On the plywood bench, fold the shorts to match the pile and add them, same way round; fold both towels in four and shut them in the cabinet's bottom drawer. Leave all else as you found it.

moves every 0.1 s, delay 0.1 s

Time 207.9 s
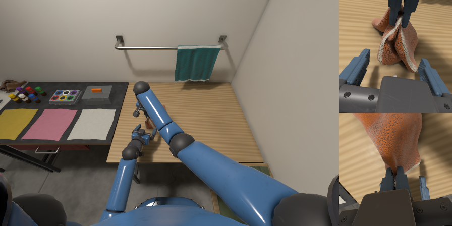C552 R467666372502600507597500476008e511620303 L467678361522542588597500476094e443655229 E500552

L504500513
L504500514
L504500513
L503500513
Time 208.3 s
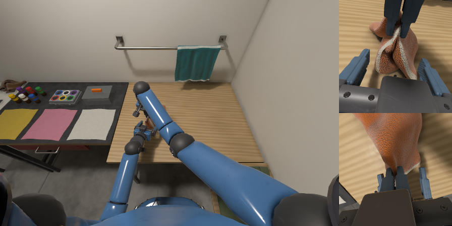C552 R467666372502600507597500476008e511620303 L468677367522542588597500476094e444656235 E500552

L502500512
L502500511
L502500508
L501500505500500500490
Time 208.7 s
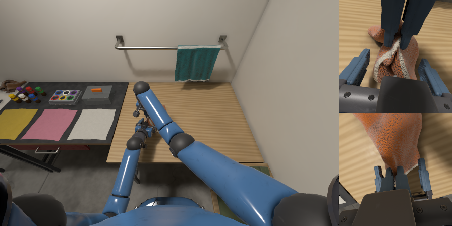C552 R467666372502600507597500476008e511620303 L469678372522542588597500476094e445656241 E500552

R500499500 L500500502
R500498500 L500498501500500500478
R501498500
R501498500 L500498500500500500476
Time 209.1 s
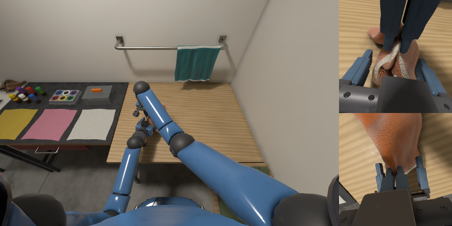C552 R467665372502600507597500476008e511620303 L470678373522542588597500476077e445656243 E500552

R501498500
R501498500 L500499500500500500490
R501498500 L500499500500500500490
R501498499 L500498499500500500490
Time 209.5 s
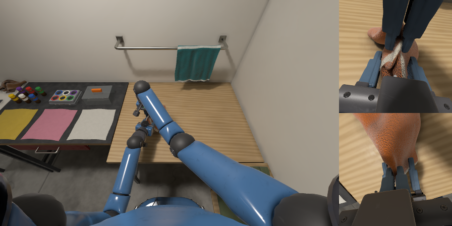C552 R468665372502600507597500476008e512620303 L469677373522542588597500476050e445656243 E500552

R501498499 L500498499500500500490
R501498500 L500499500500500500490
R501498500 L500499500
R500498500 L500499500500500500490
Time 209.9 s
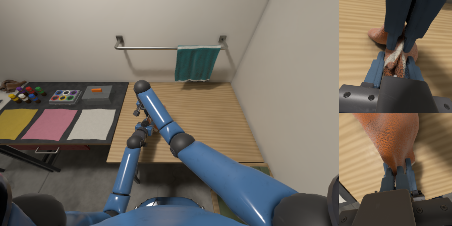C552 R468664372502600507597500476008e512620303 L469677373522542588597500476040e445656243 E500552

R500498500 L501499500500500500490
R501497500 L501498500500500500490
L500498499500500500490
R501498500 L500499499500500500490
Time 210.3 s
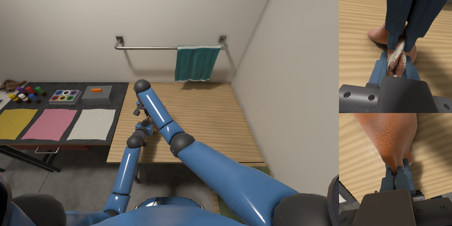C552 R469663372502600507597500476008e512620303 L470676373522542588597500476031e445656243 E500552

hold
L500499500500500500490
L500499500500500500490
L500500500500500500490
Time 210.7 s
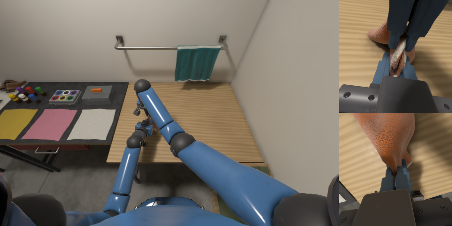C552 R469663372502600507597500476008e512620303 L469676373522542588597500476020e445656243 E500552

L500500500500500500491
L501500500500500500491
L501500499500500500491
hold
L500499500
R499499499500500500524
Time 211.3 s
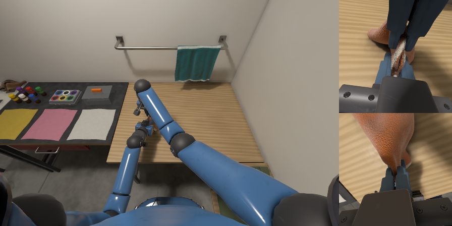C552 R469663372502600507597500476008e512620303 L470676373521542588597500476016e445656243 E500552

L500500500500501500492
R500499500 L500500500500501500492
R500499500 L501500500500500500492
L501499500
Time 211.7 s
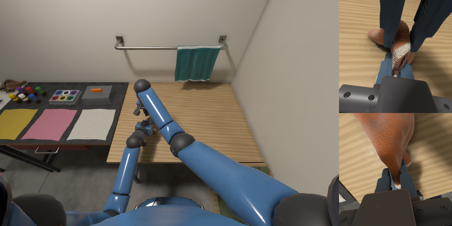C552 R469663372502600507597500476028e512620303 L469676373522542588597500476015e445656243 E500552

hold
hold
R500498500
R500497500
R500496500
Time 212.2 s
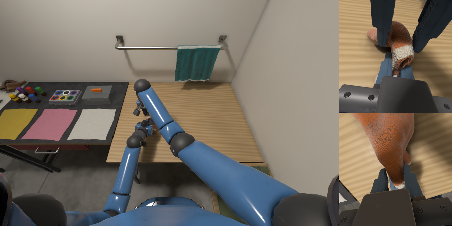C552 R469662372502600507597500476032e512620303 L470676373522542588597500476015e445656243 E500552

R501495500
R502492501501500500500
R503488504503500500500
R506482506505500499500
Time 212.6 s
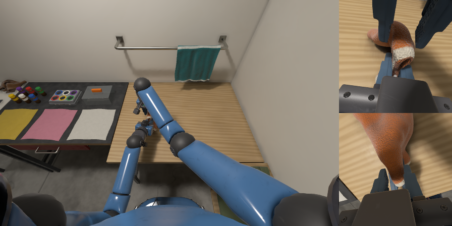C552 R469660372502600508597500476032e512619303 L470676373522542588597500476015e445656243 E500552

R510477508506500498500 L500499500
R514481507507499498500 L500498499499499500500
R518488504507496498503 L499497499498499500500
R523494501506494499500 L499496499497498500500
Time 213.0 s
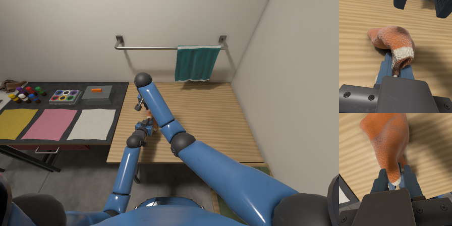C552 R473651376504598517597500477032e513620303 L469676373521543588597500477015e445656243 E500552

R528496501506492500504 L498496498496497501500
R533498500505491500500 L497495498496497501500
R536499499505491499506 L495494497496497501500
R537499498505492499500 L494493497495497501500
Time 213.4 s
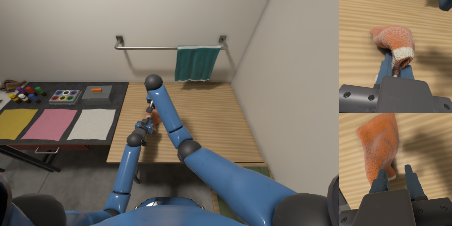C552 R486649376502597526599501488036e520629299 L468674373517548586598500480015e445656244 E500552

R537498497504492499500 L495492497495497500500
R534498497504491499500 L495492497496496500500
R531499498505491500503 L495492498496496500500
R526500497505492500500 L496492499495495499500
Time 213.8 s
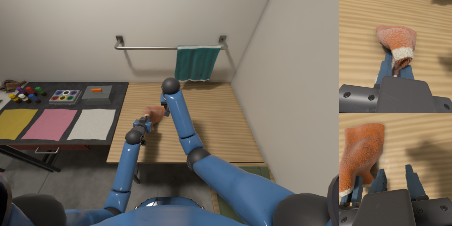C552 R502649375499594533600501502038e530637294 L466671371513554583599500485015e445656245 E500552

R521500497504492500500 L496492499494494497500
R517499497503492500500 L496492498493492494500
R515500496503492500500 L497491499493491492500
R513500495503493501500 L498491500492491491500
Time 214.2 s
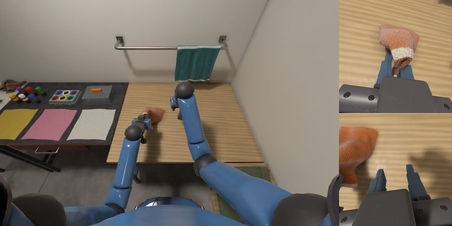C552 R512649374494592539599501515041e537641290 L464667371509561579600494494015e446656249 E500552

R513500495503493501504 L498491499492490490500
R512500494503492501500 L498489499492490490500
R512500494503492501505 L498489499492490491500
R511500494503492501500 L498489499492490491500
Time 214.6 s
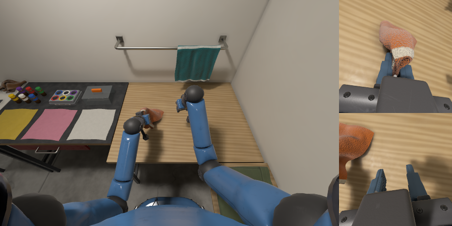C552 R517649371487590542596501527041e541645286 L463663370507569572598480510015e447655256 E500552

R510499494503493501500 L498489499492490490500
R509500494503493501500 L498489499492490490500
R508500494503492501503 L499489499493491491500
R508500494503492501500 L500488499493491491500
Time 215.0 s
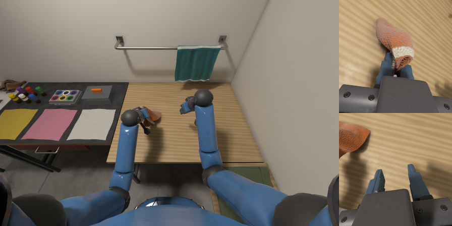C552 R522649369481588544592501538046e545647281 L462658370507576564591469527015e448654264 E500552

R508499494503493501500 L500488500492490490500
R508499495503493501500 L500489499492490490500
R507500496503492501503 L500489499493491490500
R507500496502491502500 L501489499494492489500
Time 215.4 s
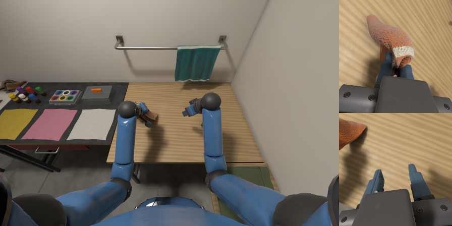C552 R526649366474585546587500549049e548649278 L462653370510582556581460543015e448651272 E500552

R507500495502490503500 L501489500496492487500
R506500495503490503500 L501489500497492487500
R505500496503491503500 L501488499497492487500
R505500496503491503500 L501488500497492487500
